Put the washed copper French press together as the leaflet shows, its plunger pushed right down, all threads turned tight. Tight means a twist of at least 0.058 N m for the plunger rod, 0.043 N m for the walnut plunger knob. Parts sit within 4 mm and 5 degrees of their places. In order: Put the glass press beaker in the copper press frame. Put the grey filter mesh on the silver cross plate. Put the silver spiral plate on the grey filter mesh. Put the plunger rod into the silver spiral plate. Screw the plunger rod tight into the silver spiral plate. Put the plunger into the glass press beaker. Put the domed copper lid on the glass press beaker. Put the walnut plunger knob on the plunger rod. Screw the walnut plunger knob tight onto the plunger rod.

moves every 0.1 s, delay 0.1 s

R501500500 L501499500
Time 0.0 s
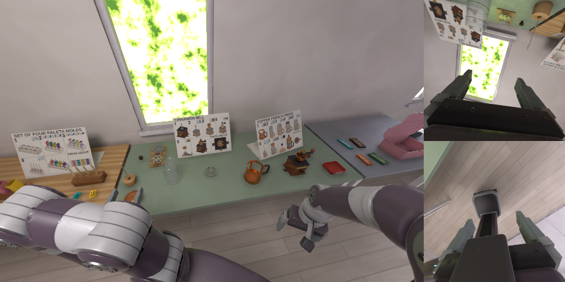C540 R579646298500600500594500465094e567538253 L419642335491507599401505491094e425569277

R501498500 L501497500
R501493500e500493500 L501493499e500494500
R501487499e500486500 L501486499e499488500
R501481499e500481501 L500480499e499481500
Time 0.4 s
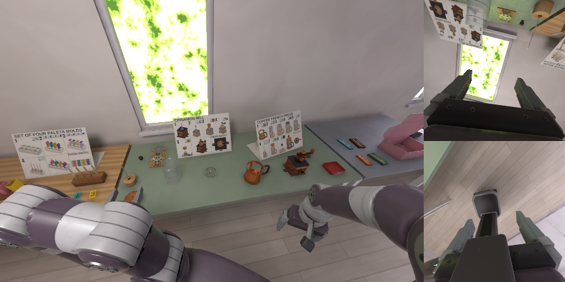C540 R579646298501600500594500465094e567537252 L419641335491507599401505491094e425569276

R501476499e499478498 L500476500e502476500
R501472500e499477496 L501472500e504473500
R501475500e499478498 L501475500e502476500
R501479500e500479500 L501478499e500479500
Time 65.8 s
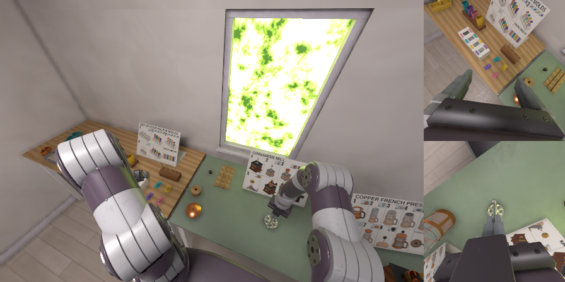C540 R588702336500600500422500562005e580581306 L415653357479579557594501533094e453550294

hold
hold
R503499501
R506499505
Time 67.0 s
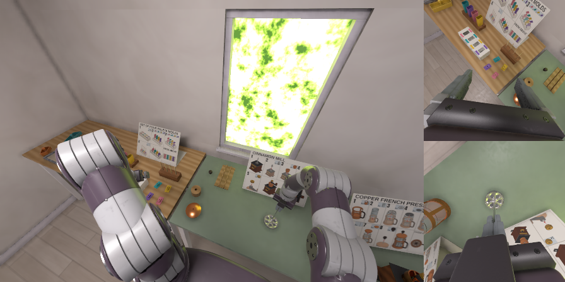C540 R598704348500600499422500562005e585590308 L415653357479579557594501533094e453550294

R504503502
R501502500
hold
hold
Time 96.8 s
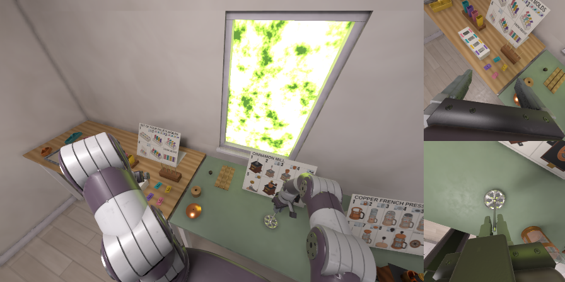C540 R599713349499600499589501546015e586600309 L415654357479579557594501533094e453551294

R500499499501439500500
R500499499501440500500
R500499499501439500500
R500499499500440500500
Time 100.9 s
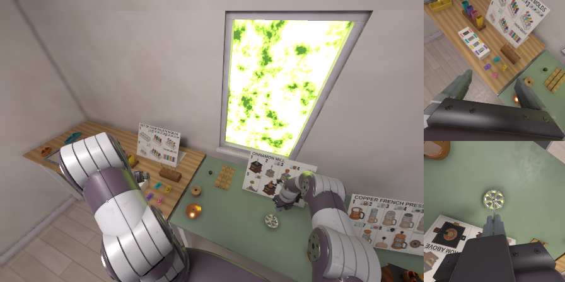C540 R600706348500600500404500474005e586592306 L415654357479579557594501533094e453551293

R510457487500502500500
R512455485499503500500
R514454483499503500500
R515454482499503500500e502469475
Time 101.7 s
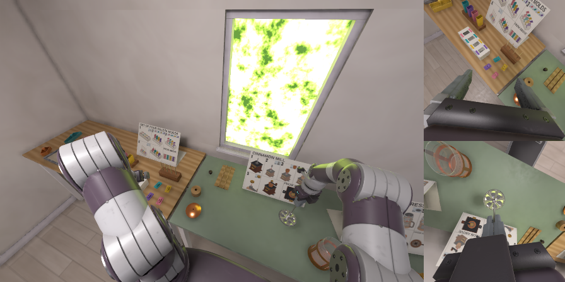C540 R609670337500600500402500480005e587566290 L415653357479579557594501533094e453551293

R520465476499504500500
R523473472500505500500
R527483467500506500500
R529491463499506500500
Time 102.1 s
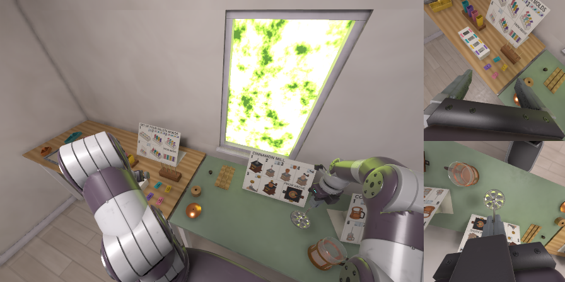C540 R619654326500600500401500487005e589555278 L415653357479579557594501533094e454551293

R531497460499507500500
R532500460500507500500
R532505460500507500500
R531509461499507499500
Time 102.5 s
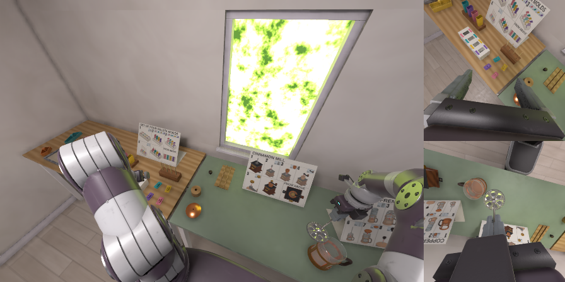C540 R632654310499600500400499497005e595554270 L415653357479579557594501533094e453551294

R530514461499506499500
R529516463499506500500
R525516468500506500500
R521514474500505499500
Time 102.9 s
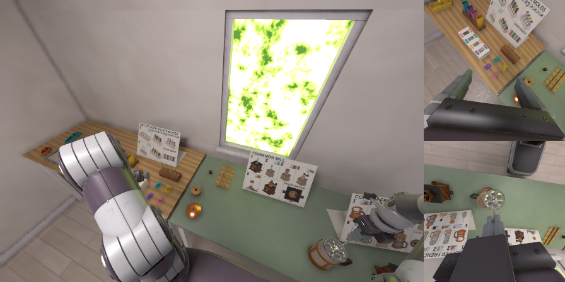C540 R643659297499600500400499505005e602556266 L415653357479579557594501533094e453551294

R514510481
R509506487499502500500
R504502494
R501500498
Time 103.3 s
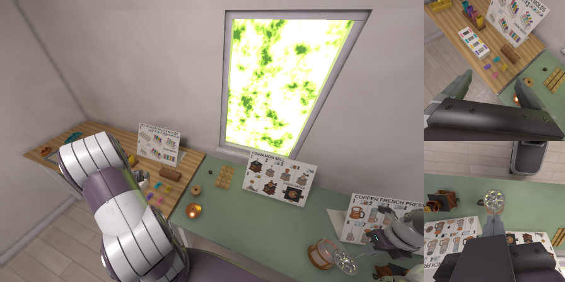C540 R649664289499600499401499510005e606558264 L415653357479579557594501533094e453551294

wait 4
R499499499
hold
hold
hold
R500499503
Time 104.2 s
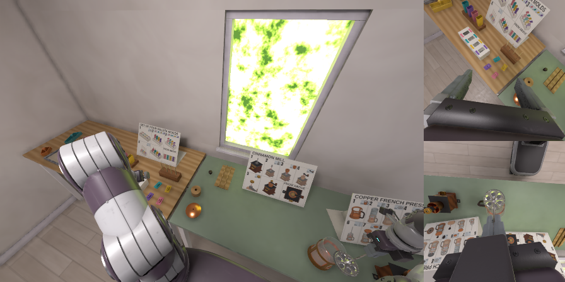C540 R650664288499600499401499511005e607559264 L415653357479579557594501533094e453551294

R501500509
R502502517
R504504523
R504505526
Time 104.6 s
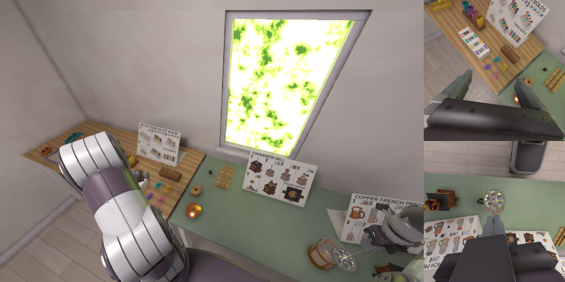C540 R651665295499600499401499511005e608562268 L415653357479579557594501533094e453551294

R505505526501500499500
R503506519
R502507512
R501506505
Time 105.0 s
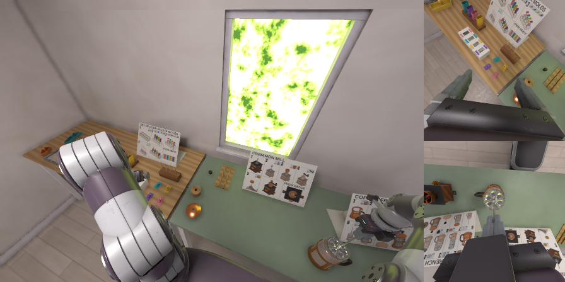C540 R652668303500600499401500511005e609565272 L415653357479579557594502533094e453551293

R500504500
hold
hold
hold
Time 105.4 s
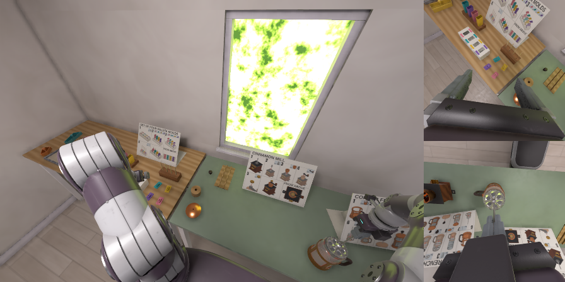C540 R652670304500600499401500511005e610567273 L415653357479579557594501533094e453551294

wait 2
R499499499
R499501499
R499503499
R499504499
R499504499
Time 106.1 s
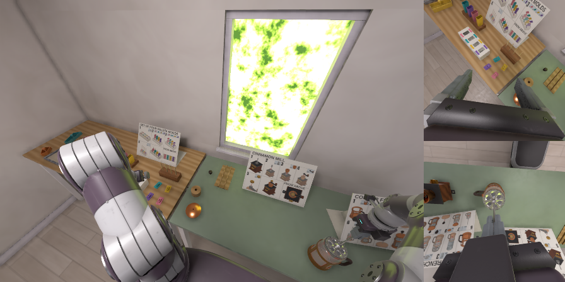C540 R652671304500600500401500511005e611568274 L415653357479579557594501533094e453551294

R500504498
R500504498
R499504498
R499503499
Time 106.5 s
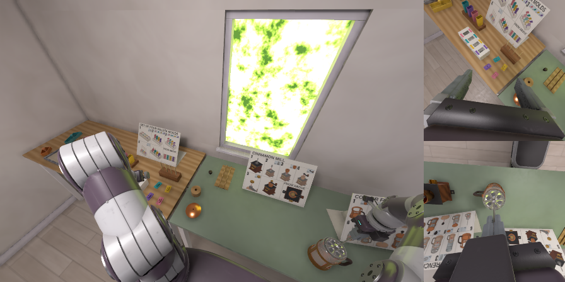C540 R652673304500600500401500511005e611569274 L415653357479579557594501533094e453551294

R499499499
hold
hold
hold
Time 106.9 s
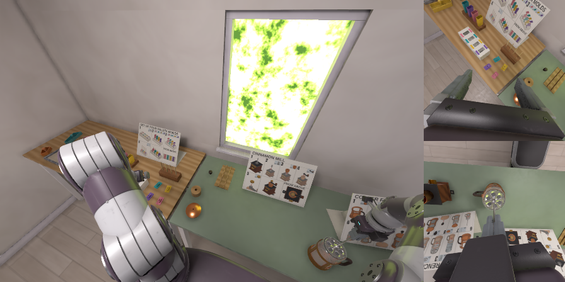C540 R652673304500600500401500511005e611569274 L415653357479579557594501533094e453551294

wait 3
R499500499
R499502499
R499504498
R500499499500500500500
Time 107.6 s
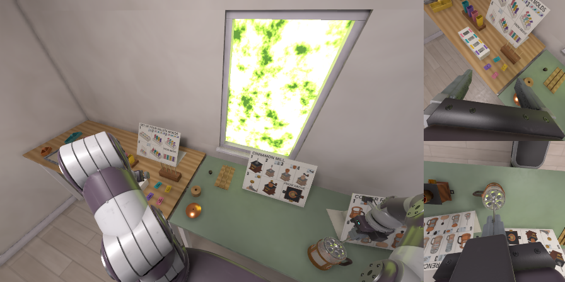C540 R652674305500600500401500511005e612569274 L415653357479579557594501533094e453551294

hold
hold
R500499499
hold
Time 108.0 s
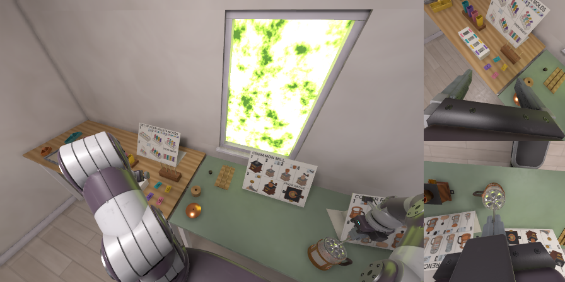C540 R652674304500600500401500511005e611569274 L415653357479579557594502533094e453551294

R499499498500500500500
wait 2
R500499499
R501500500
hold
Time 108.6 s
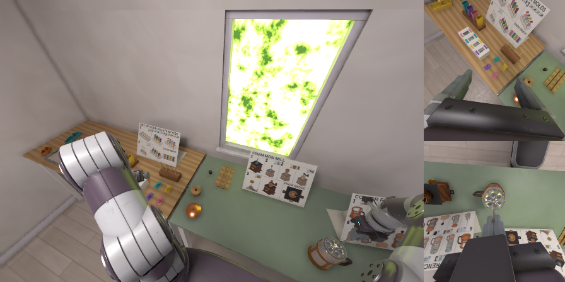C540 R652674304500600500401500511005e611569274 L415653357479579557594501533094e453551294

R499500500
R498500500
R498500500
R498500499500500501500
